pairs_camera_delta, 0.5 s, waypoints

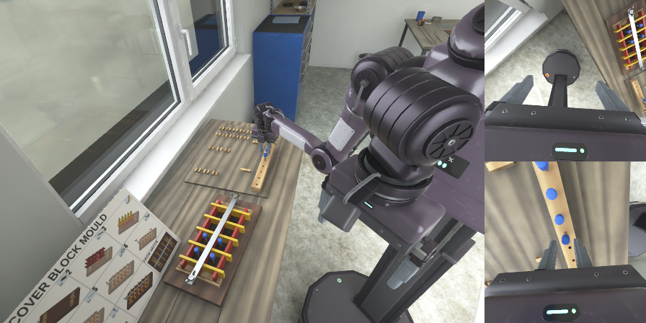R 105 -50 1174, 6 75 66, 89 27 -38, 29. L 164 116 359, 6 75 66, -55 -53 65, 110. Base. Camera 854, -5 -75 -66

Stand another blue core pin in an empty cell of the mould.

R: position x=+3 y=+15 z=+15 rotation rx=+0.0 ry=-0.2 rz=+0.3 | L: position x=+0 y=+0 z=+0 | base forward=+0 left=+0 turn_left=+0.0
